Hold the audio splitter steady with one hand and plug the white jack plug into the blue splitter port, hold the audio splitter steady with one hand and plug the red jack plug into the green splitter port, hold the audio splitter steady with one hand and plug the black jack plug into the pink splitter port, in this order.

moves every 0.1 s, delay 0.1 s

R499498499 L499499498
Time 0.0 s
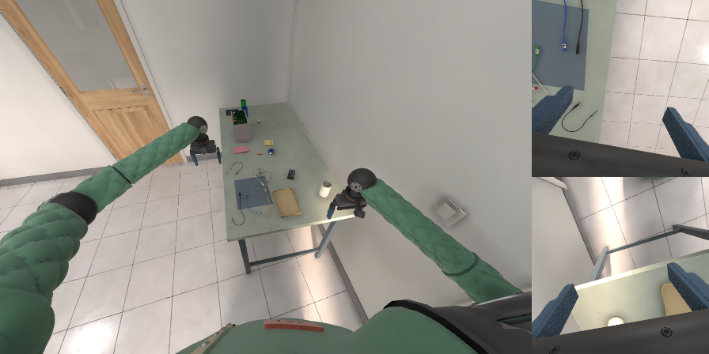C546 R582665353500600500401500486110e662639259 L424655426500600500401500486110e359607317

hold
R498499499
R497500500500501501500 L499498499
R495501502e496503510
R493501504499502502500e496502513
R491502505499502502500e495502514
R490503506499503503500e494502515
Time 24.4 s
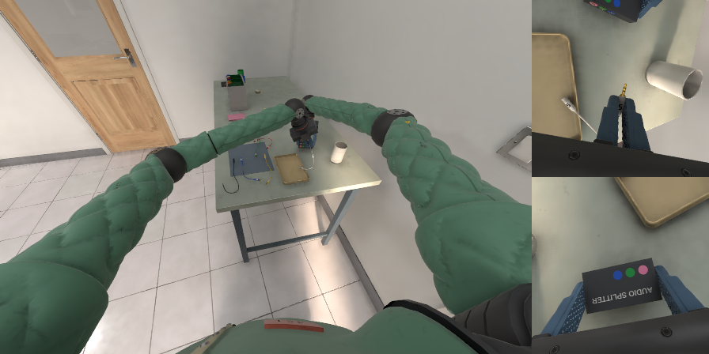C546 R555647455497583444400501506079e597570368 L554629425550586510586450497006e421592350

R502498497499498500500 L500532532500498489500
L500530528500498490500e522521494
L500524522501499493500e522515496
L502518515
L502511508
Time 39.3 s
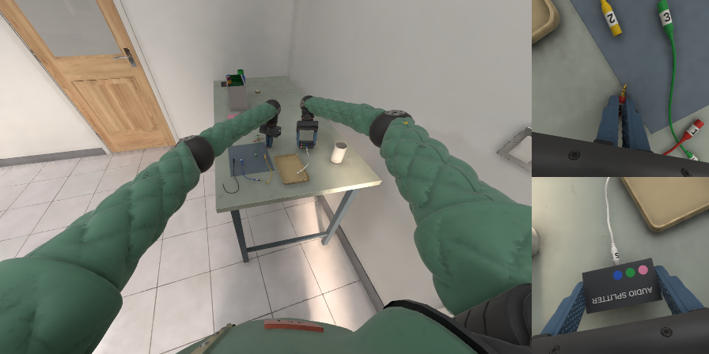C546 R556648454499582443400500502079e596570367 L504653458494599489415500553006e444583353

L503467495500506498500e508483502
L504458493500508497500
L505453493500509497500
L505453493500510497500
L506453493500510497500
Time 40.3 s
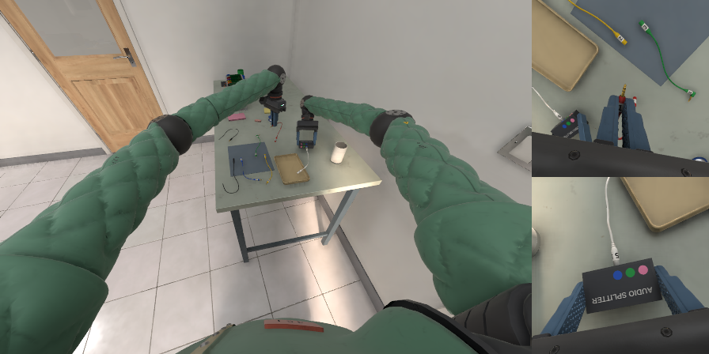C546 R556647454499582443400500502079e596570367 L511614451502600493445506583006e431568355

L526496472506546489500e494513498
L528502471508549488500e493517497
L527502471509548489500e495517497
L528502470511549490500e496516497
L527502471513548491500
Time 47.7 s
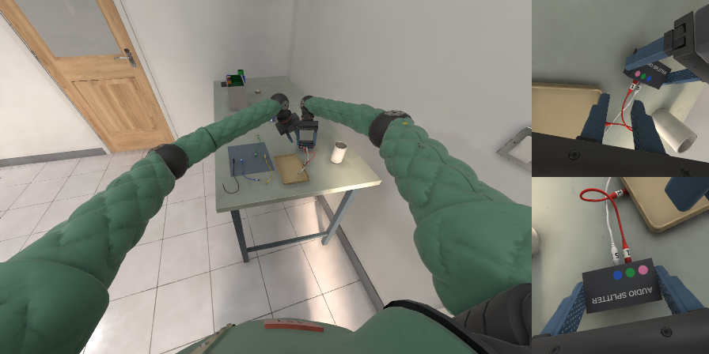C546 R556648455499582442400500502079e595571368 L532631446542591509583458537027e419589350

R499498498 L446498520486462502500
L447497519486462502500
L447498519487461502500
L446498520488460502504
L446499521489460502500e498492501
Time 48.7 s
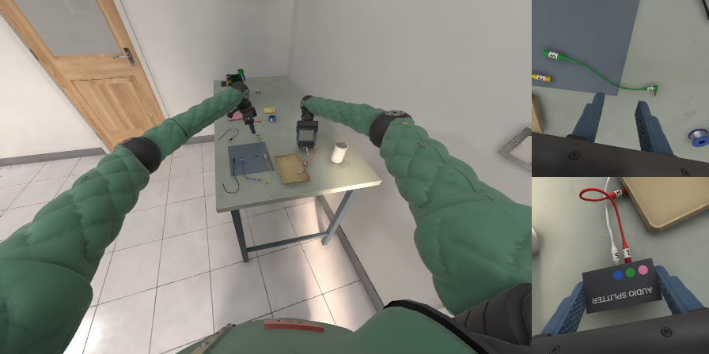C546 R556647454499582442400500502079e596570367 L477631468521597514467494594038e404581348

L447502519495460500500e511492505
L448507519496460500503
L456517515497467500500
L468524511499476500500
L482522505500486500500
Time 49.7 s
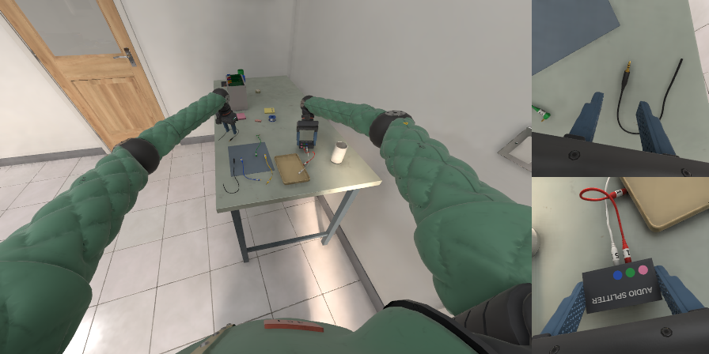C546 R556647454499582442400500502079e597571367 L449642479509598517412500547041e404583348

hold
hold
L498506496500499500489
L496515495500498500480
L495523495500498500500
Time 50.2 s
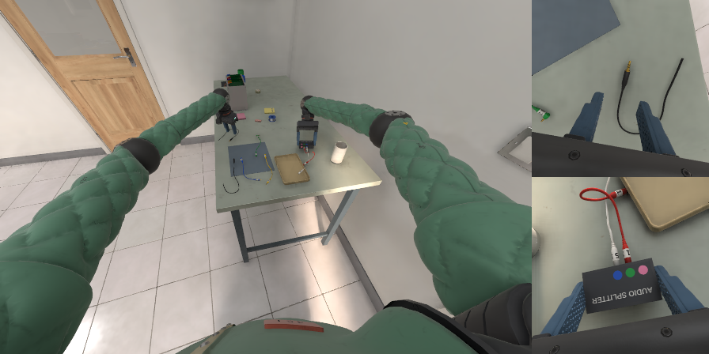C546 R556648454499582442400500502079e596571367 L449643479509598517412500547041e404583348

L496524495
L498518496
L499508498
L499501498
hold
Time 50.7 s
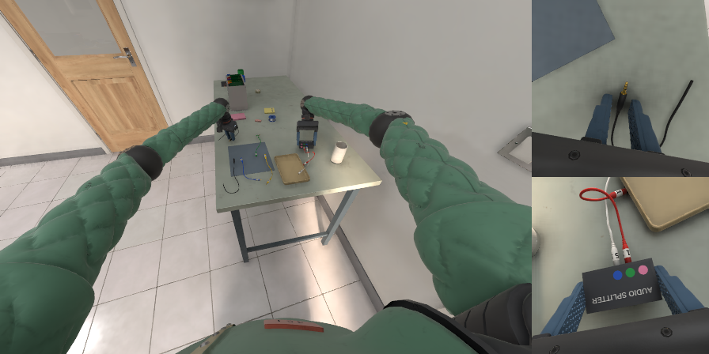C546 R556648454499582442400500502079e597571367 L448653478509598517411500545021e405588347

hold
L499499498500499500478
hold
hold
hold
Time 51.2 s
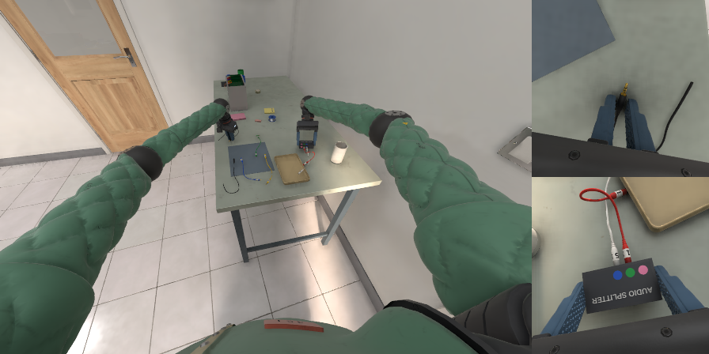C546 R556648454499582442400500502079e596571367 L447654478508598517410500544007e404588347

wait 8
L501496498
L501490498500501500500
L502477497500503500500e513488506
L503465496500504500500e509483506
L504456495500504500500e508481506
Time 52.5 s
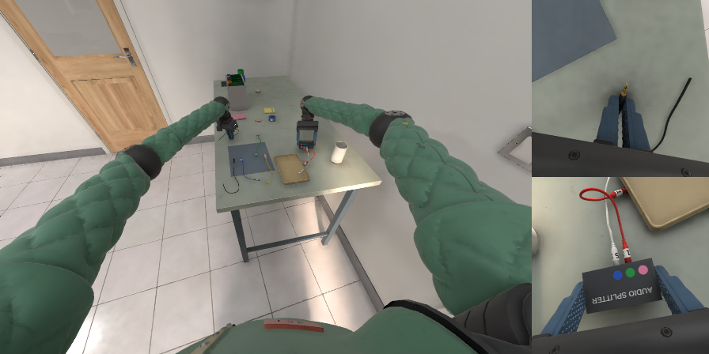C546 R556648454499582442400500502079e596571367 L448650477508598516411500546006e403587347

L505453494500505500500e509481507
L506451495500506500500
L505451495499506500500
L505452495499505500500
L506453494500505500500
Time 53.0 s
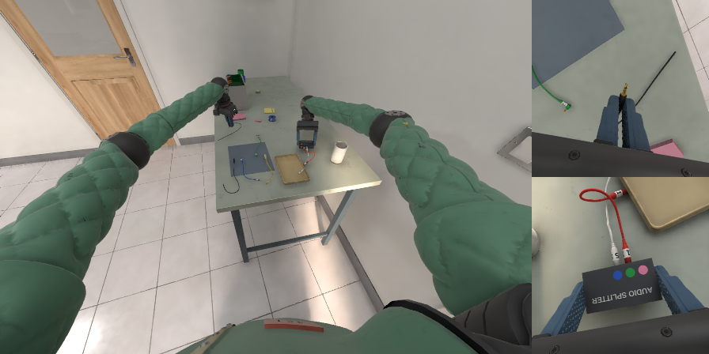C546 R556647454499582442400500502079e596571367 L451624476510598515416500555006e399574348

L509455491500509500500
L514460488499514500500e514482506
L526471481499524500500e516488507
L536484474499533501500e517496506
R500498498 L543497469499539500500e518504505
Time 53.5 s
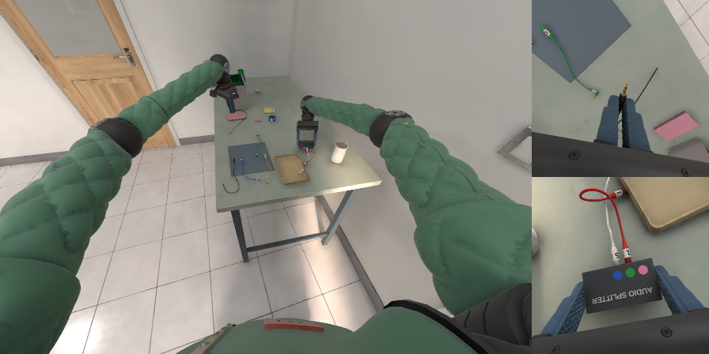C546 R556647454499582442400500502079e597571367 L458606471512598513431499572006e398567349

L545501468500541499500
L546504466501543498500
L545505467501542497500
L545504467501542496500
L546503467502542495500e523510505
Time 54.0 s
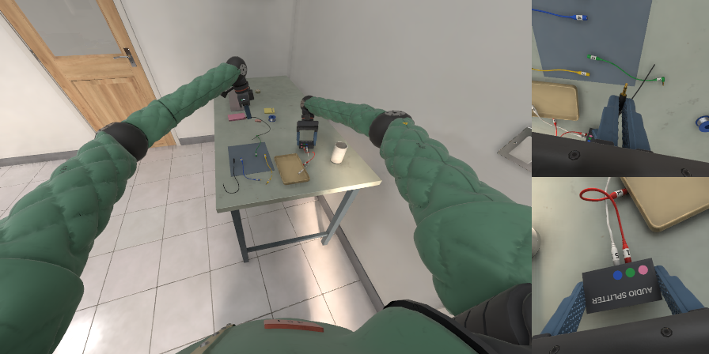C546 R556647454499582442400500502079e596571367 L484607453520598500505499600006e402573350

L545504467503541494500e522511504
L546504467504542493500e524512504
L546504467504541492500e526513504
L545503468505541491500e527513504
L545504467506541490500e527515503
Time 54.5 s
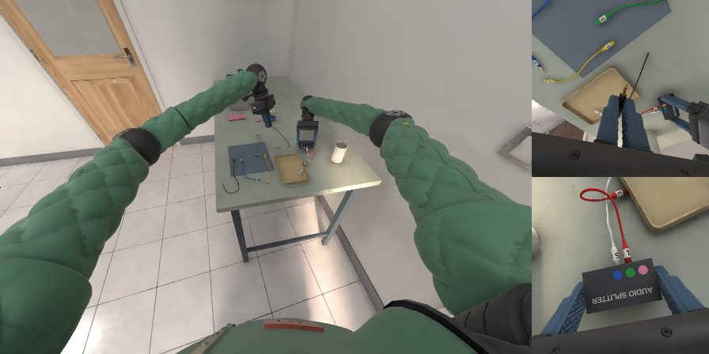C546 R556647454499582442400500502079e596571367 L506610438526596490566490574006e407576350

L545504468506540490500e528514502
L545504468507539489500
L544505470507538488500
L540512479507532486500
L536519490506523485500
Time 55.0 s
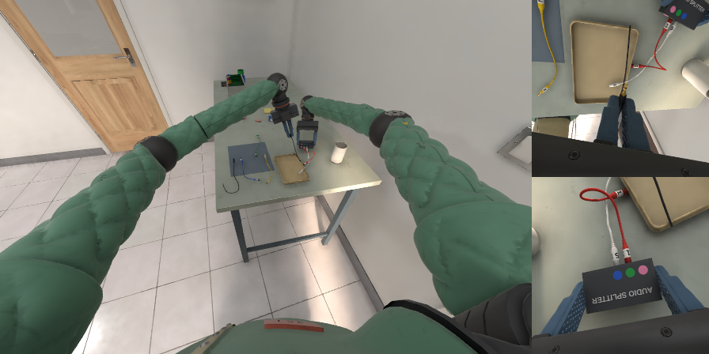C546 R556647454499582442400500502079e596571368 L532614421534592479594466503006e420586351

L527530506504511486500
L518535519502501488500
R499498498 L511538527500495488500e525523495
L511539529499493488500e528521495
L509535527499493490500
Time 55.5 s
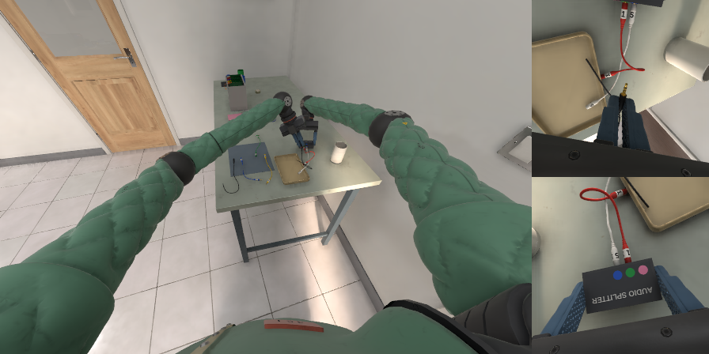C546 R556647454499582442400500502079e596571368 L544629427550584478584447490006e428597349

L508533524499494492500
L506526519500495494500
L504519513
L502511508
L501506504
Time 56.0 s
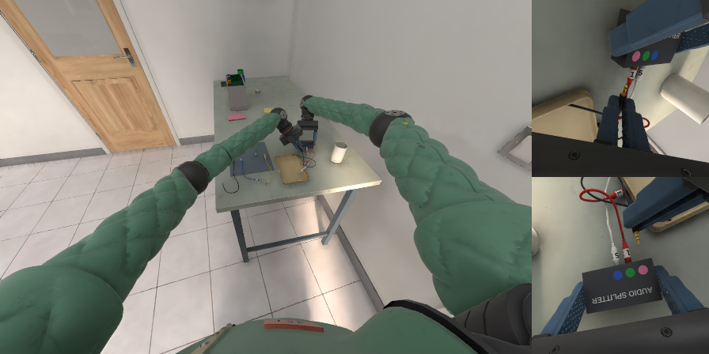C546 R556647454499582442400500502079e596570367 L548646439562576481577436498006e439603346

hold
hold
hold
L499498501
L499498504
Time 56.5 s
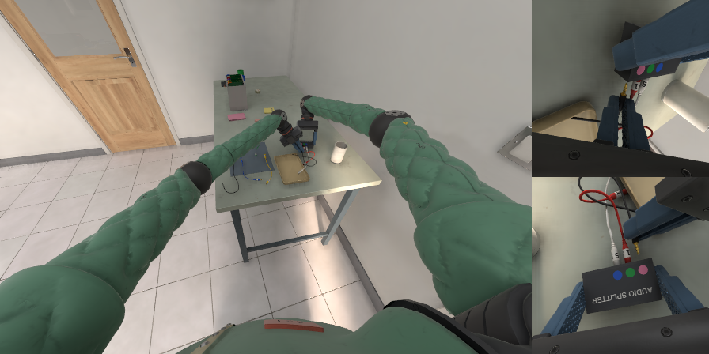C546 R556647454499582442400500502079e596570367 L549647440562576481577437498006e440604346

L499497505
L499497505
L499497504
L500497503
L499497502
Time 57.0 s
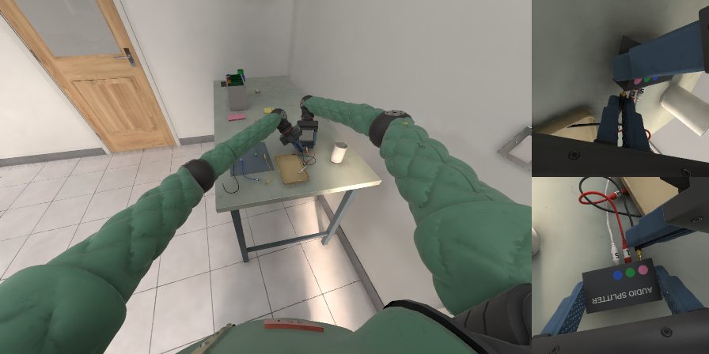C546 R556647454499582442400500503079e596570367 L549647443562576481577437498006e444601347

L499498500
hold
hold
L499498501
R500498496500499500500 L499498503501499499500
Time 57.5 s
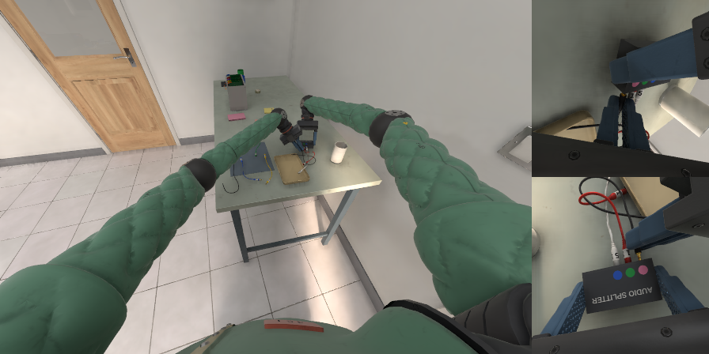C546 R556647454499582443400500503079e596570367 L549647444562576481577437498006e444601347

R500498494499498500500 L499497505
R499499493498498500500 L498497506501499500500
R499499493 L498497507
R499500493498498500500 L498498507502498500500
hold
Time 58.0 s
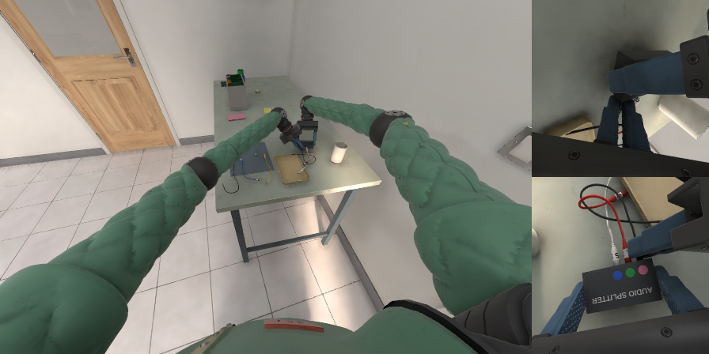C546 R556647454499582442400500502079e596571367 L549647446562576481577436498006e447600348

hold
hold
R499499494499498500500 L498497502501499500500
R499499495499499500500 L498497501
R500498497500500500500e478505505 L498498500500500500500
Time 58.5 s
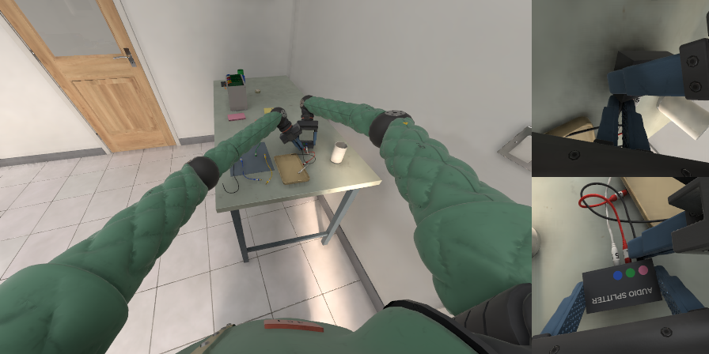C546 R555647454499582442400500502079e596571367 L549647446562576482577436498006e447599348

R500498498 L498498499500500500510
L499497499500500500508
hold
hold
hold
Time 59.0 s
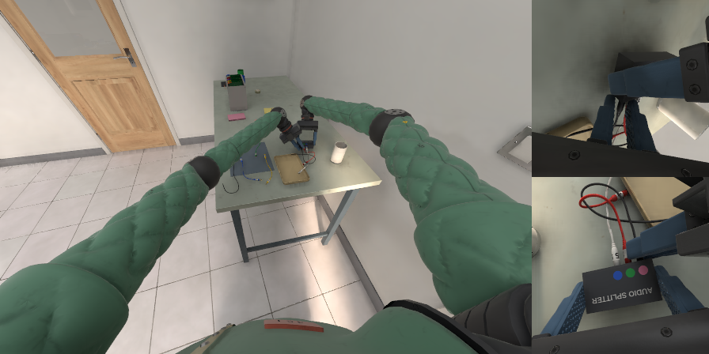C546 R556647454499582442400500502079e595570368 L549647447562576481577436498014e447599348

R499498498
L499498498
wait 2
L497494498
L493490497
R499500498 L488484496
R499502498 L485480494500500501512e494491503
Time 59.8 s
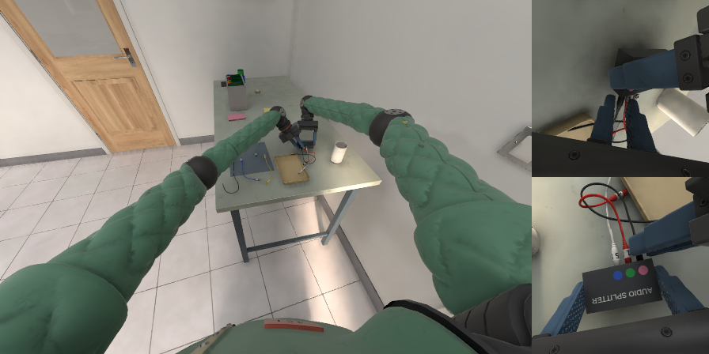C546 R555647454499582442400500502079e595570368 L547645446562576481577436498014e445599348

R499506497 L485475492500500505500
R500507497 L487471489500500509529
R500506498 L488465486501500513500
R500504498501501500526 L487460483501500517514
R499502497 L486459483500500517500
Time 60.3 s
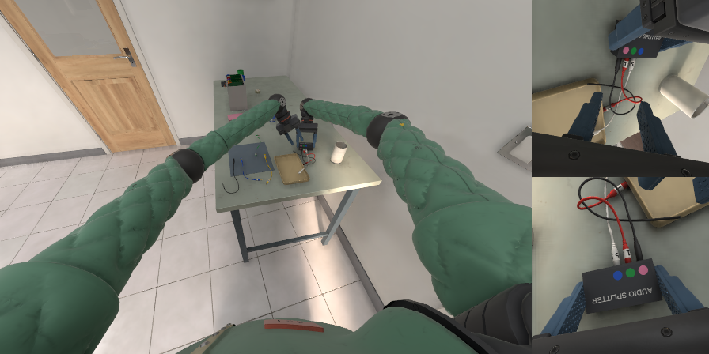C546 R556651454499582442400500502079e594572368 L540631441550585482586449498054e435594350

R500500497500500500500 L488464484500500515500e505469509
L491475489500500510500e507478506
L494486494500500505500e511487505
hold
R500497499 L499497498500501501503
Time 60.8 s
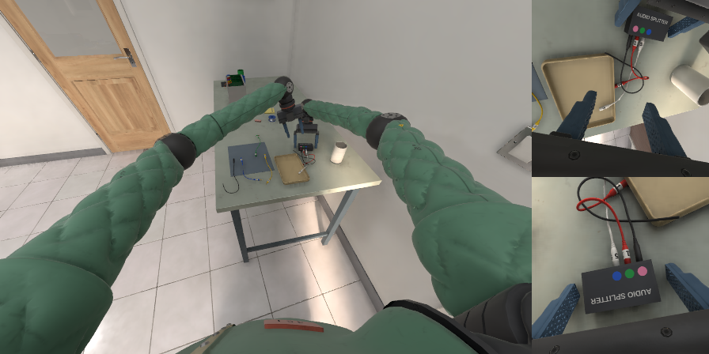C546 R556652454498582442400500502105e594572368 L536619436533593482594466498057e431582353

R499489499
R499477500 L500498498500500500500
R500460507 L499498498
R500450514
R498457515
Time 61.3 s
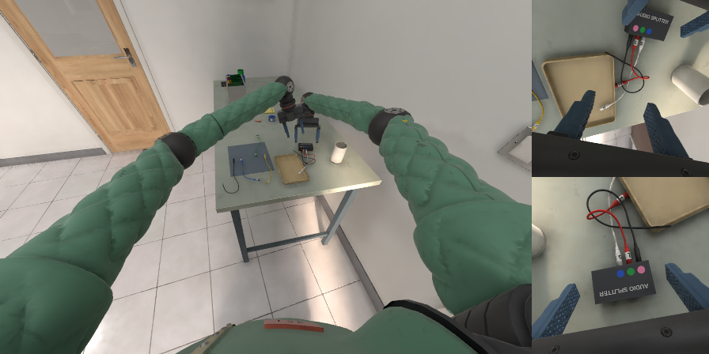C546 R556638458498582443400499502105e592567369 L536618436533593482594466498060e431581353

R499474510
R500490503
R501495499
hold
hold
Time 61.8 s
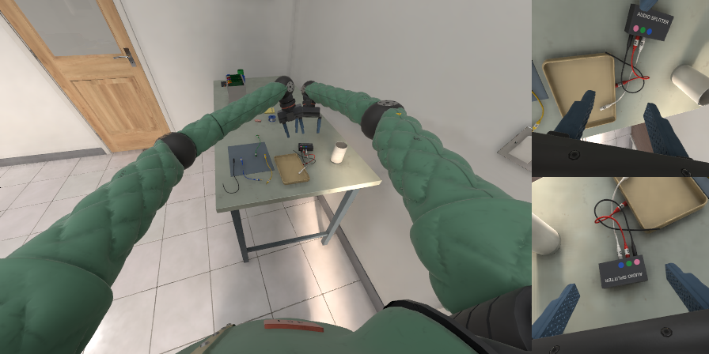C546 R556632462498582442400499502105e588564370 L536619436533593482594466498060e431581353

hold
hold
R498499497
L499498498
hold
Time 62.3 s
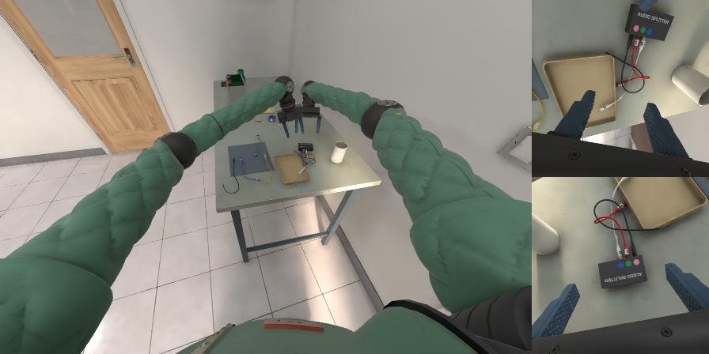C546 R556632462498582442400500502105e588564370 L536619436533593482594466498060e431581353

L499498498
hold
hold
hold
hold
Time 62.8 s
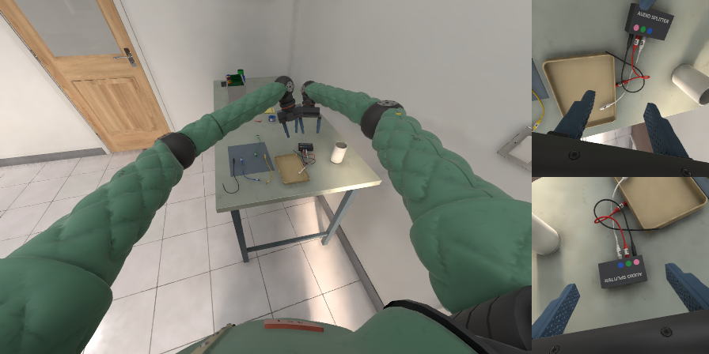C546 R556632462498582442400500502105e588564370 L536618436533593482594466498060e431581353

hold
hold
hold
hold
hold
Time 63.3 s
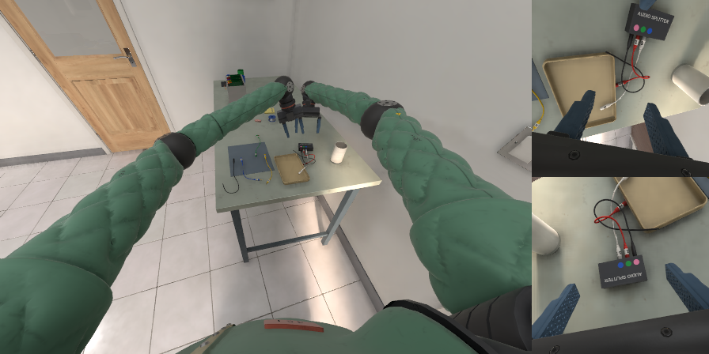C546 R556632462498582442400500502105e588564370 L536619436533593482594466498060e431581353

done
